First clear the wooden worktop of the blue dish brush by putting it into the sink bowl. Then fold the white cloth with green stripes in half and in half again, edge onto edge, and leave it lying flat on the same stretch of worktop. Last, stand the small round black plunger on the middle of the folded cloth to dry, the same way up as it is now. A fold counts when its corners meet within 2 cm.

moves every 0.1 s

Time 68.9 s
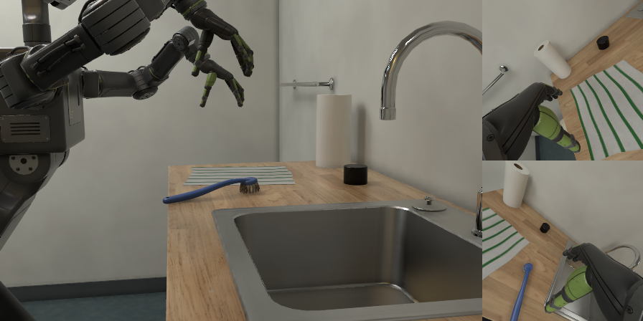C509 R490497543499600500599501513096t515488623i521606624m504606625r487607622l472604602e448477470 L488518644500600500401500487096t515512623i521394624m504394625r487393622l472396602e417502692

R499499500t500501500i500499500m500499500r500499500l500499500 L499499500
R499502500500502500500t500512501i500488501m500488500r500488500l500491505
R498507500500506500500t500512501i500486501l500492504
R498514501500511500500t500514501i500487500m500488500r500489500
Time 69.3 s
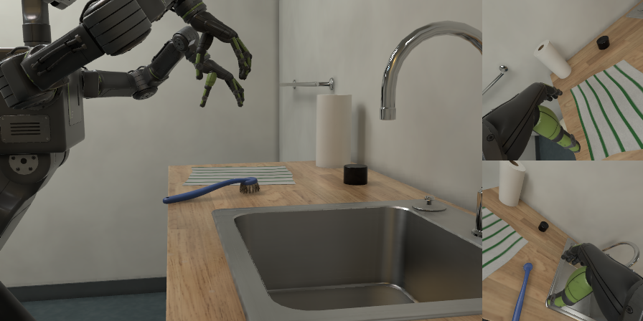C509 R490498543499600500600501509083t515498624i521594625m504597625r487597622l472598606e448477470 L488518644500600500401500487096t515512623i521394624m504394625r487393622l472396602e417502692

R498520502500516500500i500499500m500493500r500494500l501492503
R498524503500518500500t500513501i500494501m500496500r500493500l500495502
R497524504500519499500t500504500i500495500m500495500l500496501e506495511
R497524503500519499500i500497500m500495500r500496500e502487511
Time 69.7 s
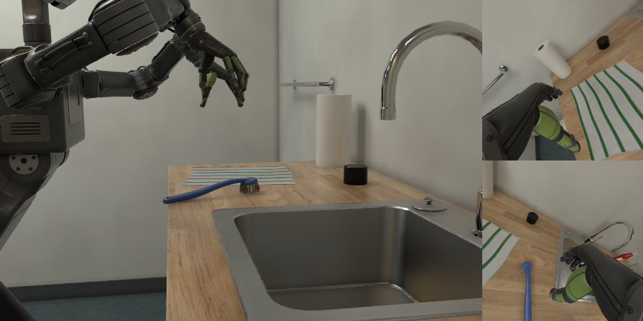C509 R490509545500600500598500480063t515510625i521586626m504588625r488588622l473588610e451477474 L488518644500600500401500487096t515512623i521394624m504394625r487393622l472396602e417502692

R497523503500518500500i500502500m500499500e502484514
R497523503500518500500t501516499i500493500m500496500e503485515
R498523503500519500500t500499500i500501500m500499500r500499500e503483518
R498524502500519500500t500510499i500494500m500495500e505488519
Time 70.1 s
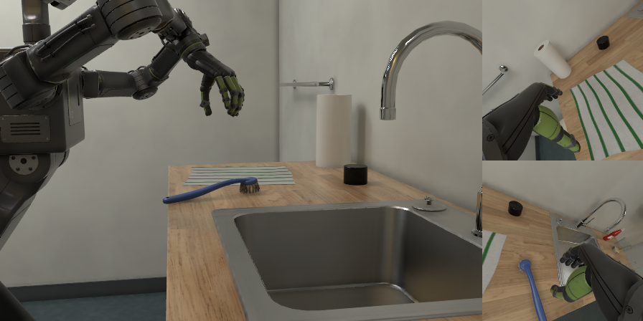C509 R489520546500600500589500454056t515514625i521585626m504585625r488586622l473588609e452470480 L488518644500600500401500487096t515512623i521394624m504394625r487393622l472396602e417502692

R498524502500519500500t499492500i500502500m500501500e506490521
R497524503500519500500m500501500e507493522
R497524503500519500500t500492500e507493523
R498524503500518500500e507495523
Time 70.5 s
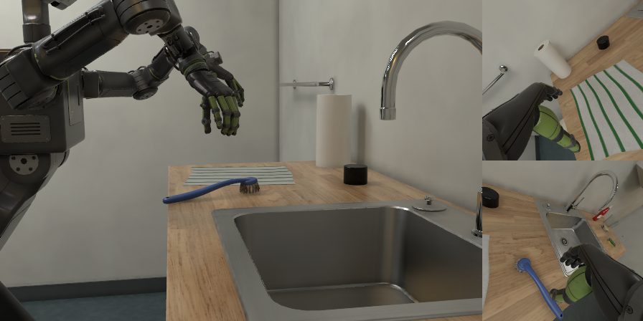C509 R488531547499600500573500431062t515509625i521585626m504585625r488586622l473588609e455467490 L488518644500600500401500487096t515512623i521394624m504394625r487393622l472396602e417502692

R498523502500518499500
R497522502500518500500e510508520
R497521502500516500500e507503520
R498517501501513500500e504500517
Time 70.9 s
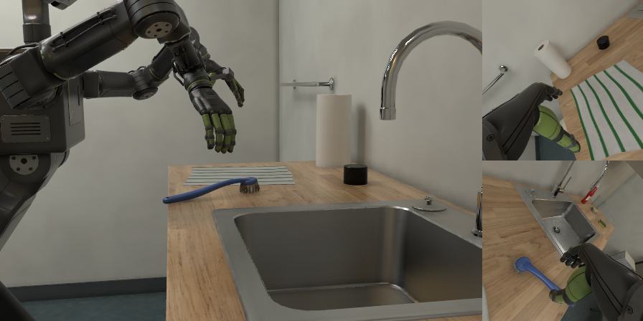C509 R488541548500600500553500415062t515508625i521585626m504585625r488586622l473588609e458468499 L488518644500600500401500487096t515512623i521394624m504394625r487393622l472396602e417502692

R499512500500510500500
R499506500500506500500
R498502500
hold
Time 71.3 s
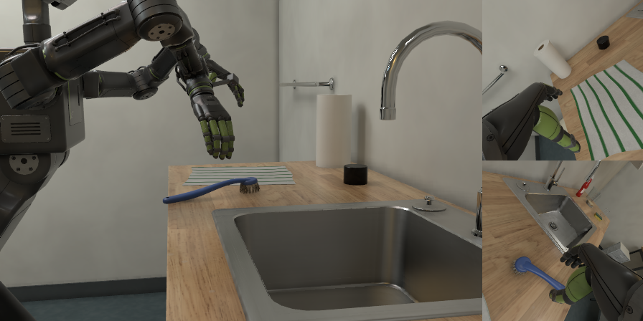C509 R487544549500600500547500412062t515508625i521585626m504585625r488586622l473588609e459468502 L488518644500600500401500487096t515512623i521394624m504394625r487393622l472396602e417502692

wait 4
R499498498
hold
hold
R499500499t500501500m500499500r500499500l500499500
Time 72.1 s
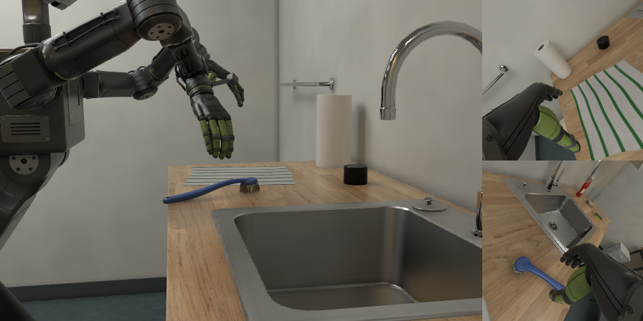C509 R487543549500600500547500412062t515508625i521585626m504585625r488586622l473588609e459468502 L488518644500600500401500487096t515512623i521394624m504394625r487393622l472396602e417502692

R500504498t500505500i500497500m500495500r500495500l500495500
R500510498
R500516498t500504500m500495500r500495500l500496500
R501521498t500504500i500496500m500495500r500495500l500496500
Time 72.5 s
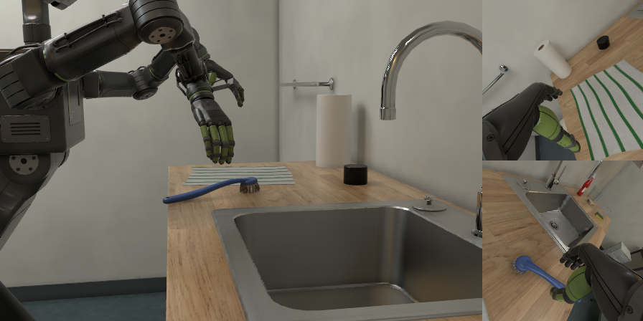C509 R488548548500600500547500412054t515513625i521583626m504580625r488581622l473582609e460471502 L488518644500600500401500487096t515512623i521394624m504394625r487393622l472396602e417502692

R501523497t500504500i500496500m500495500r500495500l500496500
R501523498501500499500t500504500i500495500m500495500r500495500l500496500
R500523498t500504500i500494500m500495500r500495500l500496500
R499523498t500504500i500494500m500495500r500495500l500496500
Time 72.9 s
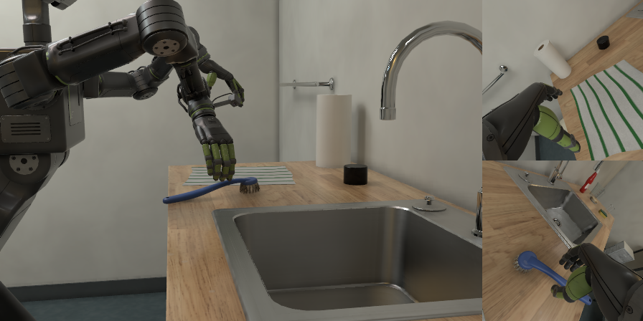C509 R488558548500600500547500412043t515517625i521577626m504573625r488574622l473577609e463476503 L488518644500600500401500487096t515512623i521394624m504394625r487393622l472396602e417502692

R499517499t500504500i500493500m500495500r500495500l500496500
R499511499t500505500i500493500m500495500r500495500l500496500
R499505499t500505500i500493500m500495500r500495500l500496500
Rt500505500i500493500m500495500r500495500l500496500
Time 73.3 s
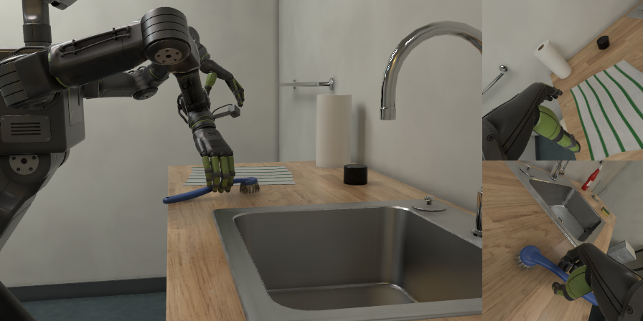C509 R488564548500600500547500412030t515523625i521568626m504567625r488568622l473572609e464480504 L488518644500600500401500487096t515512623i521394624m504394625r487393622l472396602e417502692

Rt500505500i500493500m500495500r500495500l500495500
Rt500505500i500493500m500495500r500495500l500495500
Rt500506500i500493500m500495500r500495500l500495500
Rt500506500i500492500m500494500r500495500l500495500
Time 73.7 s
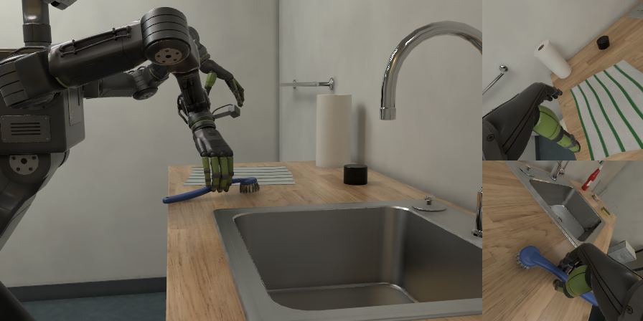C509 R488564548500600500547500412016t516529625i521559626m504561626r488561622l473566609e464480504 L488518644500600500401500487096t515512623i521394624m504394625r487393622l472396602e417502692

Rt499506500i500492500m500494500r500494500l500495500
Rt499501500i500494499m500494500r500499500l500494500
Rt500507498i500495498m500499499r500499499l500489500
R499497499t501514495i499494497m500500498r500498499
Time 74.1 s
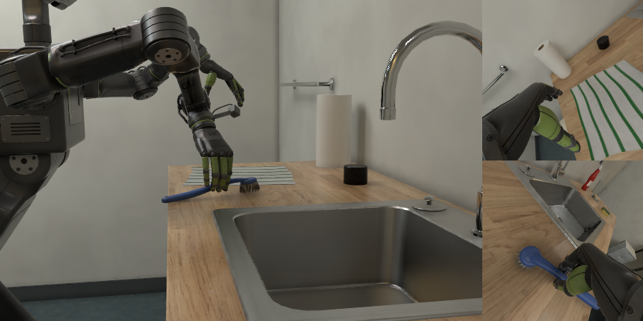C509 R488564548500600500547500412011t515529626i521554626m504556626r488558622l472559610e464480504 L488518644500600500401500487096t515512623i521394624m504394625r487393622l472396602e417502692

R497483499t502519494i499493497m500499498
R495467498t501516495
R494460497i500491497m500497499
R495462498r500497499e491478494
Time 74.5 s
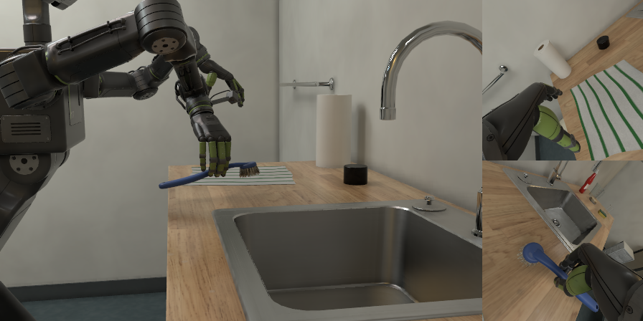C509 R487553547501600501547500412008t516533624i521554626m504557625r487558622l472551609e461474501 L488518644500600500401500487096t515512623i521394624m504394625r487393622l472396602e417502692

R496476498
R498491499 L499499499
hold
R500499499
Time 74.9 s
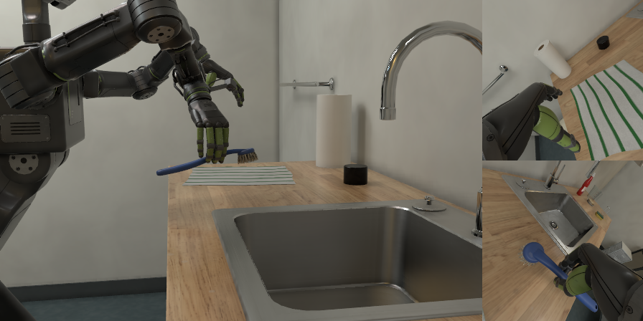C509 R486547547500600500547500412008t516533624i522554626m504557625r487557622l472551609e460470500 L488518644500600500401500487096t515512623i521394624m504394625r487393622l472396602e416502692

R501499498500499500500 Lt500495501i500505501m500506500r500506500l500504502
R505499490500496500500 Lt500489501i500512501m500512500r500512500l500509505
R511499481500492500500 Lt500488501i500514501m500512500r500512500l500507504
R519499470500488500500 Lt500488500i500511500m500512500r500512500l501506503
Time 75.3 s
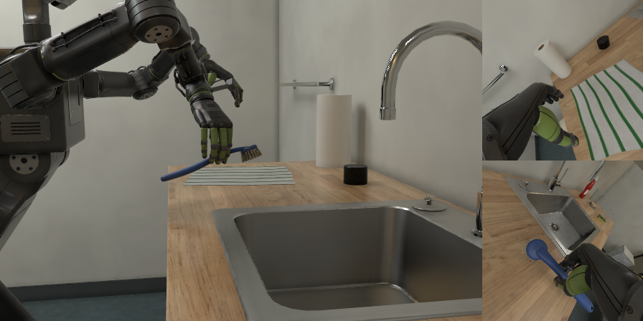C509 R489547544500600500552500415006t516534624i522553626m504556625r487557621l472551609e459470496 L487518644500600500401500487081t515502624i521406626m504405625r487404622l472403606e416502692

R526500462500484500500 Lt500488500i500511500m500512500r500512500l501510503
R528500458500482500500 Lt500488500i500511500m500512500r500512500l500511502
R528500458500481499500t499513496r501497499 Lt500498500i500501500m500503500r500506500
R528500459500482499500e480507462 Lt500488499i500504499m500502499r500505500l500506500
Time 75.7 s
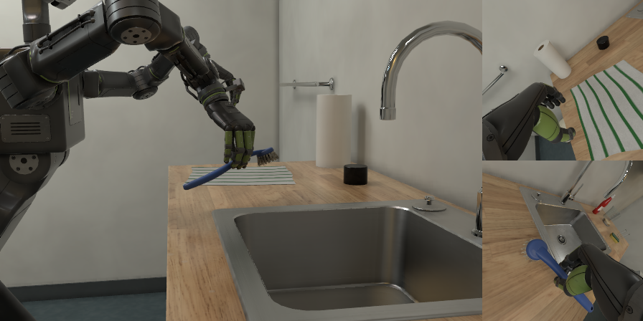C509 R500547529499600500570501428006t516534624i522553626m504556625r487557621l472551609e452473478 L488518644500600500401500487056t515489624i521418626m504418625r488417622l472415609e416502692

R528499459500482499500e480513464 Lt500497500i500504500m500505500r500504500l500505500
R528499459500482499500e480520464 Lt500496500i500505500m500505500
R528500458500481500500 Lt500498500i500502500m500500501
R528500458500481500500 Lt501481497i500509499m500503499
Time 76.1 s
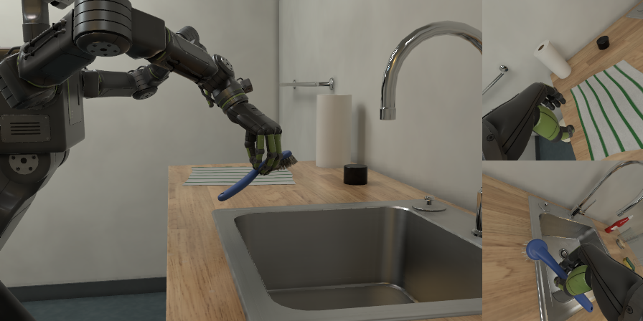C509 R514548509500600500588501453006t516534624i522553626m504556625r488557621l472551609e443479463 L488518644500600500401500487047t515484624i521422625m504421625r488422622l472420609e416502692

R528500459500482499500 Lt499500500i500501500m500501500
R528499460500482499500 Lt500505500m500502500
R528500460500482499500
R527504461500481499500
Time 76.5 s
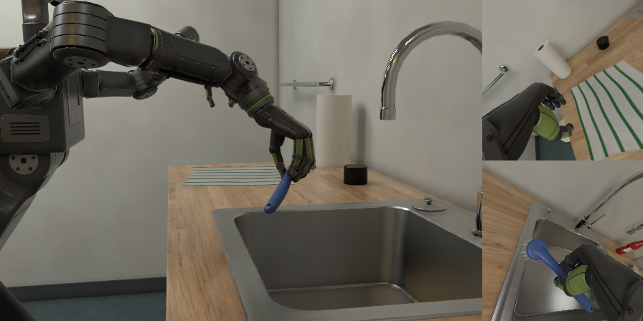C509 R526548491500600500598500478006t516534624i522553626m504556625r488557621l472551609e437484456 L488518644500600500401500487044t515483624i521423625m504423625r488422622l472420609e416502692

R526510462499482499500 L499500500
R523520467499489500500 L500506501500501500500
R518531473500495500500 L501514501500502500500
R511540484 L502523502500502500500
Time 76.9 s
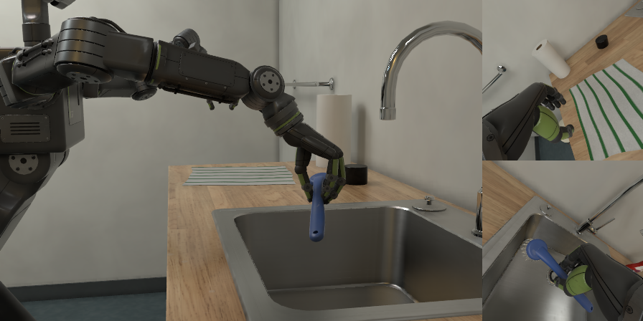C509 R537557476499600500600501496006t516534624i522553626m504556625r488557621l472551609e440491457 L488521644500600500401500488045t515484624i521423625m504423625r488422622l472420609e416503693

R505546491e512518509 L503528503500503500500
R502548496t498513496e512519510 L504531503500504500500
R500548498e511521510 L504532503500504500500
R499549499e511524512 L504532503499504500500
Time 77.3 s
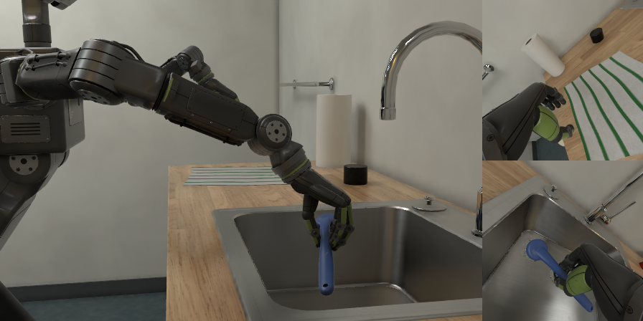C509 R538578473500600500600500496006t516534624i522553626m504556625r488557621l472551609e445499461 L490534645500600501400500494045t515484624i521423625m504423625r488422622l472420609e413509694

R499548499e512525514 L504532503499504500500
R499544499 L503530502500503500500
R499539498 L502526502500503499500
R499530498 L501520501
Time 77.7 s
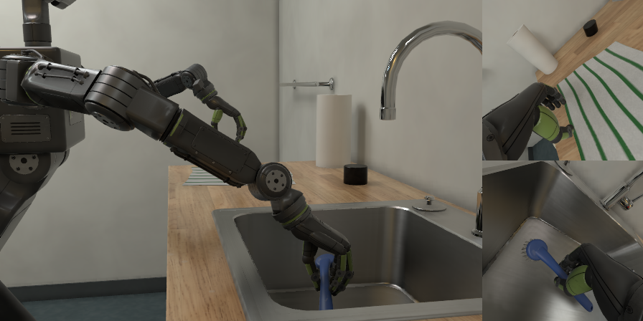C509 R538598472499600500600501496006t516534624i522552626m504556625r488557621l472551609e449510466 L492547645500600500400500499045t515484624i521423625m504423625r488422622l472420609e410514694

R499520499 L501513501500501500500
R499509500 L500506501500501500500
R499502501
hold
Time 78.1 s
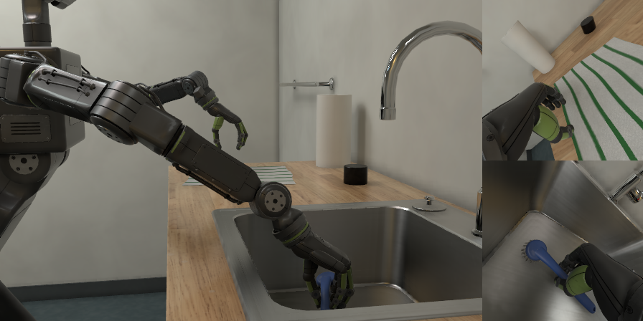C509 R538604472500600500600500496006t516534624i522553626m504556625r488557621l472551609e450515468 L493551646500600500400500500045t515484624i521423625m504423625r488422622l472420609e410515694

hold
hold
hold
R498498502 L499498500
hold
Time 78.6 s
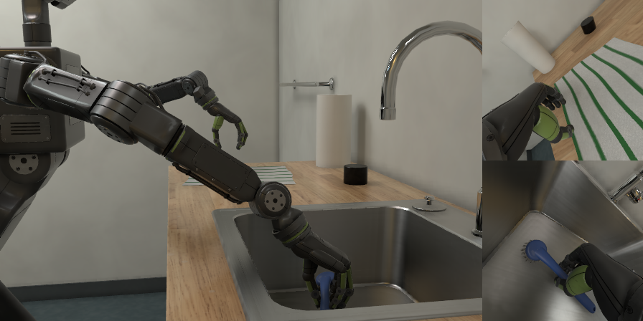C509 R538604472500600500600500496006t516534624i522553626m504556625r488557621l472551609e450515468 L493551646500600500400500500045t515484624i521423625m504423625r488422622l472420609e410515694

hold
hold
R499499501
R499502501
R498504501
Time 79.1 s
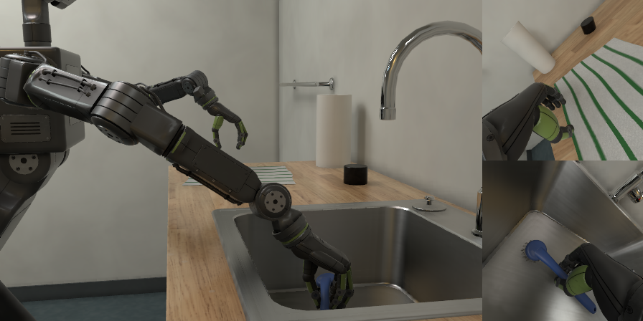C509 R538604472500600500600500496006t516534624i522553626m504556625r488557621l472551609e450515469 L493551646500600500400500500045t515484624i521423625m504423625r488422622l472420609e410515694

R498504500
R499504500
R499504501500501499500
R498504502r501496498
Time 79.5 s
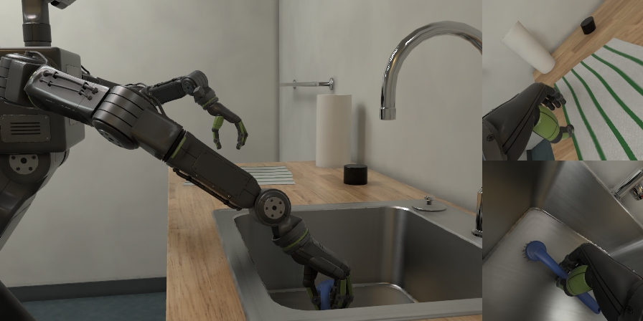C509 R538607472500600500600500495004t515535624i522552625m504555624r488557621l472551609e450517470 L493551646500600500400500500045t515484624i521423625m504423625r488422622l472420609e410515694

R498498501500500500500
hold
hold
hold
hold
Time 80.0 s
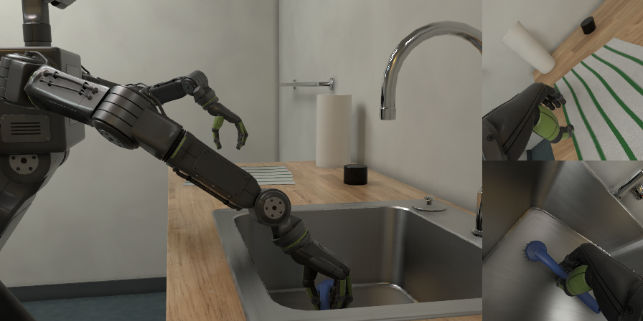C509 R538607472500600500600500495004t515535624i522552625m504554624r488557621l472551609e450517470 L493551646500600500400500500045t515484624i521423625m504423625r488422622l472420609e410515694

hold
Rt501509497i499495498r500498499
Rt500503499i500498499r500499500
Rt500499500i500501500m500501500r500501500l500501500
Rt500497500i500503500m500503500r500503500l500503500
Rt500496500i500505500m500506500r500505500l500505500
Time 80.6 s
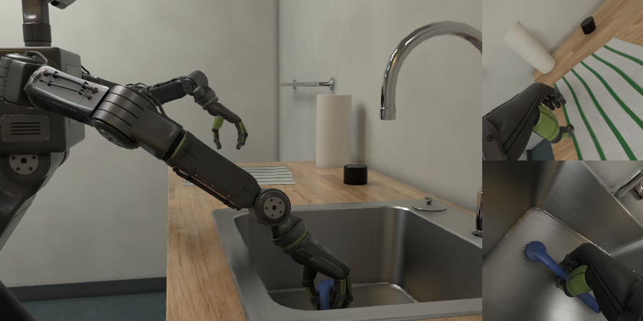C509 R538607472500600500600500495007t515532624i521553625m504556624r488558621l472552609e450517470 L493551646500600500400500500045t515484624i521423625m504423625r488422622l472420609e410515694

Rt500485500i501521500m500515501r500511500l500521500
Rt500483500i500523500m500519501r500515500l500521501
Rt500489500i499517500m500515501r500514500l500516500
Ri499506500l501510499
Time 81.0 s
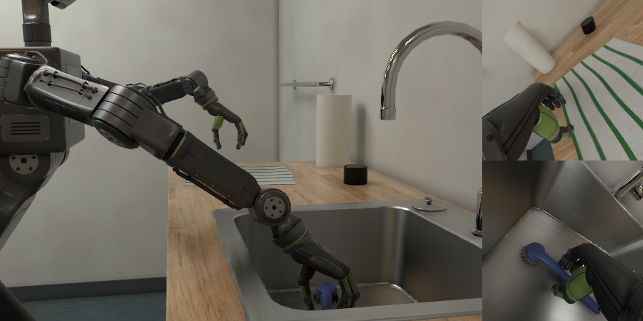C509 R538607472500600500600500495044t515517624i521576625m504575625r488574621l472574610e450517470 L493551646500600500400500500045t515484624i521423625m504423625r488422622l472420609e410515694

hold
Rr499501500
Rl500501500
hold
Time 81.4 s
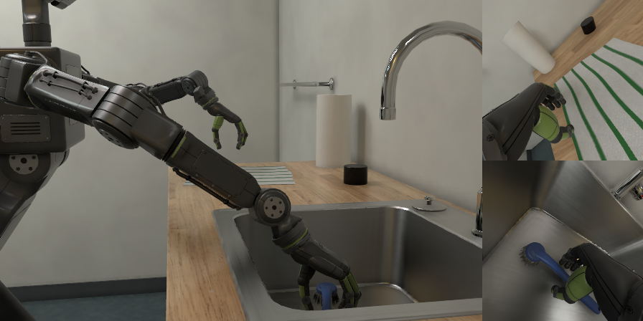C509 R538607472500600500600500495046t515516624i521577626m504577625r487577621l473580609e450517470 L493551646500600500400500500045t515484624i521423625m504423625r488422622l472420609e410515694

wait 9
R499497501
R499488501
R498476501
R498461502
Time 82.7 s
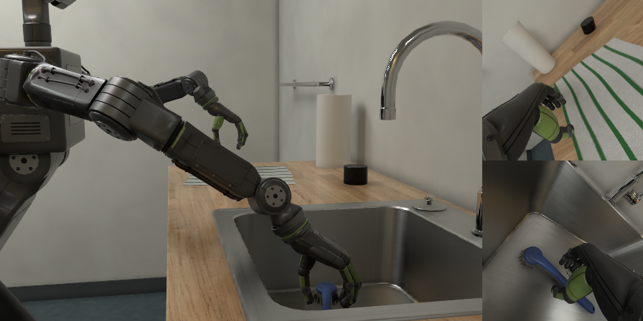C509 R538600472500600500600500495046t515516624i521577626m504577625r487577621l473580609e449513468 L493551646500600500400500500045t515484624i521423625m504423625r488422622l472420609e410515694

R497451503
R497445503
R498444503
R498445504
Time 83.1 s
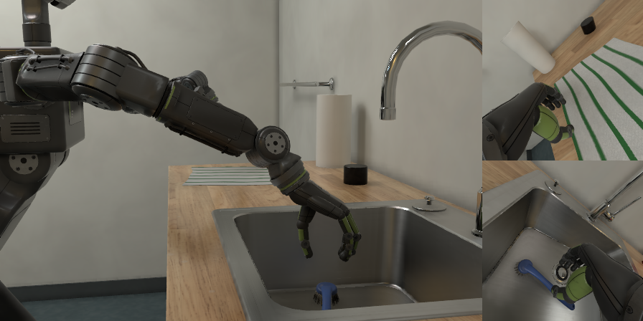C509 R538577474501600500600499495046t515516624i521577626m504577625r487577621l473580609e445500461 L492551646500600500400500500045t515484624i521423625m504423625r488422622l472420609e410515694

R498445504e492476493
R498445505e492476495
R496446506e493479496
R492449513
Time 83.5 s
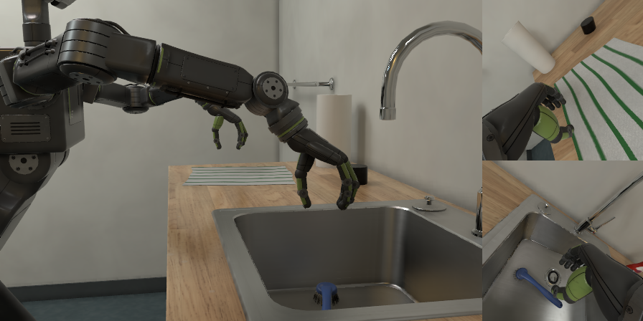C509 R537555476500600500600500495046t515516624i521577626m504577625r487577621l473580609e440490458 L493551646500600500400500500045t515484624i521423625m504423625r488422622l472420609e410515694

R487453521500499500500
R481461531500498500500
R476470537500498501500
R475480539500498501500
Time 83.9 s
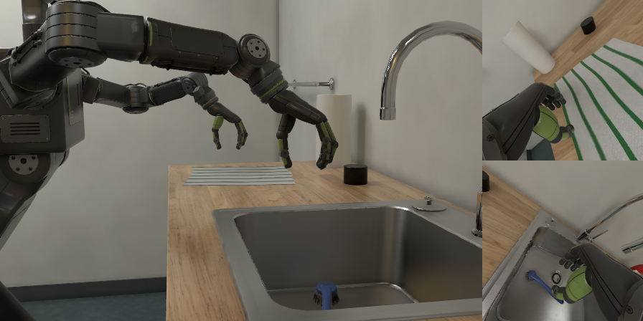C509 R529540489500600500600500497046t515516624i521577626m504577625r487577621l473580609e436484455 L492551646500600500400500500045t515484624i521423625m504423625r488422622l472420609e410515694

R477486537500498500500
R481491529e499491502
R486493521
R492496512500499501500
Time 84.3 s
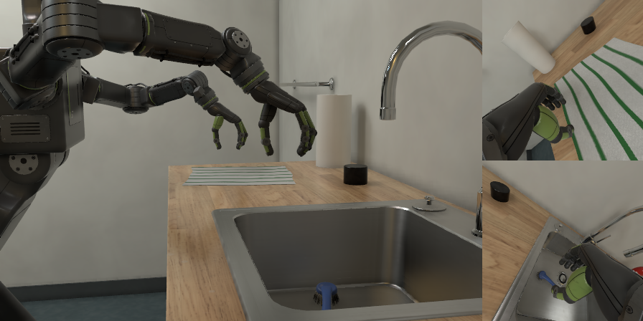C509 R523536500501600500600499499046t515516624i521577626m504577625r487577621l473580609e435480455 L493551646500600500400500500045t515484624i521423625m504423625r488422622l472420609e410515694

R496498504
hold
hold
hold
hold
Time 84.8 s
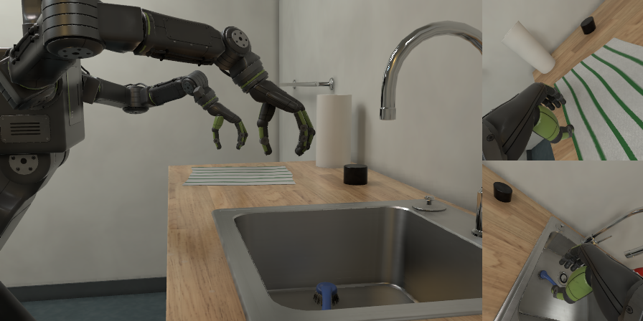C509 R522536501500600499600500500046t515516624i521577626m504577625r487577621l473580609e435480456 L493551646500600500400500500045t515484624i521423625m504423625r488422622l472420609e410515694

R499499501501500500500
R499499503502501500500
R498499506504502500500
R498499510507503501500
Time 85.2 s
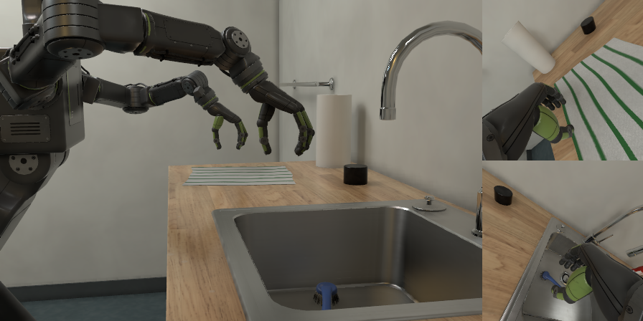C509 R522536503499600504600501498046t515516624i521577626m504577625r487577621l473580609e435480456 L493551646500600500400500500045t515484624i521423625m504423625r488422622l472420609e410515694

R497499514511505502500e502498502
R497498519514507503500e503497503
R496497524517509504500e504498504
R496497527520511505500e504499504
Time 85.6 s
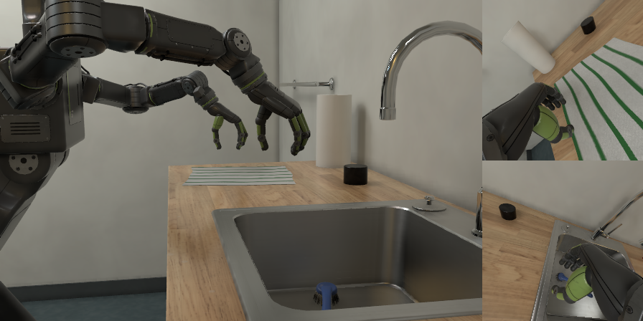C509 R521536513496596527599508487046t515516624i521577626m504577625r487577621l473580609e436479456 L493551646500600500400500500045t515484624i521423625m504423625r488422622l472420609e410515694

R496495530523512506500e505500504
R496492532525514508500e505499504
R496490534528516510500e505498505
R496488536530518513500e505499505
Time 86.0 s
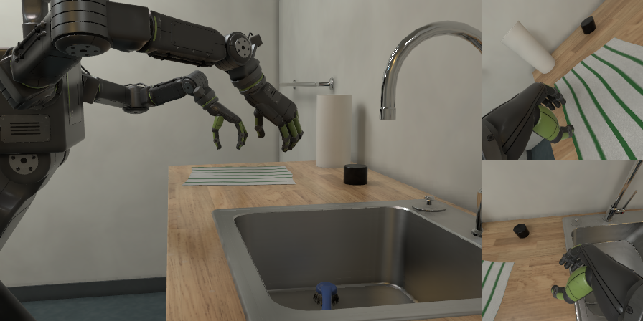C509 R519532528495578562592529472046t515516624i521577626m504577625r487577621l473580609e437479458 L493551646500600500400500500045t515484624i521423625m504423625r488422622l472420609e410515694

R497485536532520515500e505498505
R498482535533522518500e506500505
R500480534534523520500e506499506
R501478532536524523500e507499507
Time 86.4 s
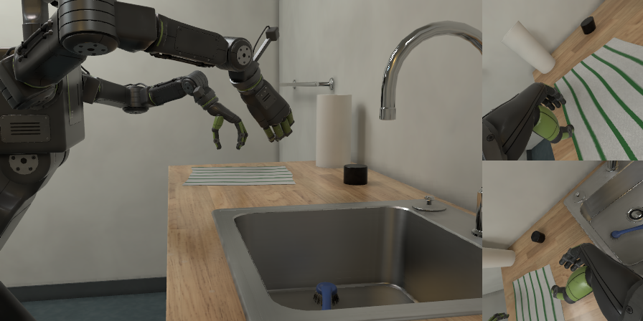C509 R520523545505538592568567469046t515516624i521577626m504577625r487577621l473580609e440478460 L493551646500600500400500500045t515484624i521423625m504423625r488422622l472420609e410515694

R503477529537525526500e506499506
R505477525537526529500e507499507
R508479521537527532500e507499507
R509481517538527535500e507500507
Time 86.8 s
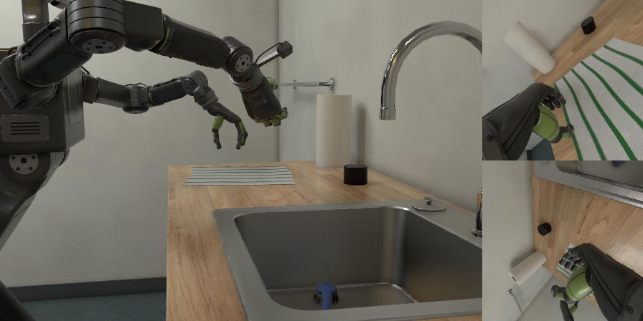C509 R524512555537494593522598498046t515516624i521577626m504577625r487577621l473580609e442477463 L493551646500600500400500500045t515484624i521423625m504423625r488422622l472420609e410515694

R510484514538527537500
R511487511538526539500
R511491508538526540500
R510495506538526541500
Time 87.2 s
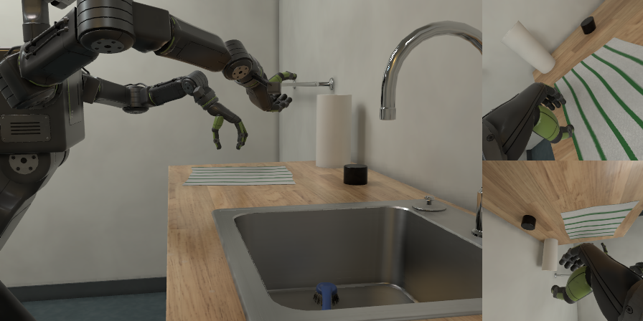C509 R531507558578483561477582553046t515516624i521577626m504577625r487577621l473580609e445477466 L493551646500600500400500500045t515484624i521423625m504423625r488422622l472420609e410515694

R509500504537525542500
R508504503537524543500
R506507502536524543500
R504509503535524542500
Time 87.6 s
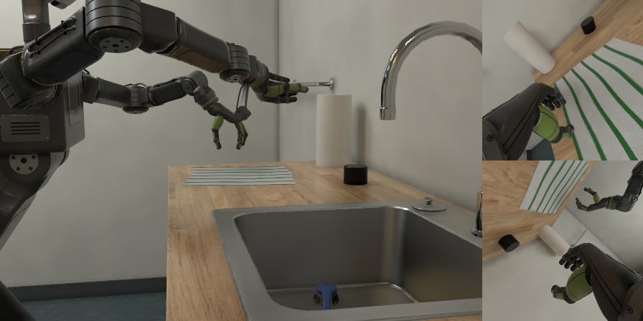C509 R536511558595517526471521593046t515516624i521577626m504577625r487577621l473580609e447476469 L493551646500600500400500500045t515484624i521423625m504423625r488422622l472420609e410515694

R502511503535524541500
R500513503534524540500
R498513503532523538500e505500507
R496513504530522536500e505498508
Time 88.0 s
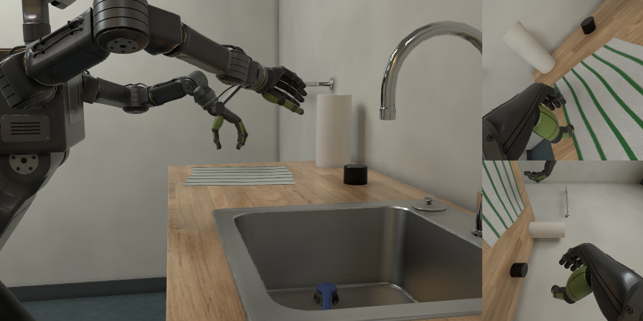C509 R535519559578561513510466594046t515516624i521577626m504577625r487577621l473580609e450477472 L493551646500600500400500500045t515484624i521423625m504423625r488422622l472420609e410515694

R495513504529522534500e505499508
R495514504527521533500
R494514504525521531500
R494512503522520528500e505501507
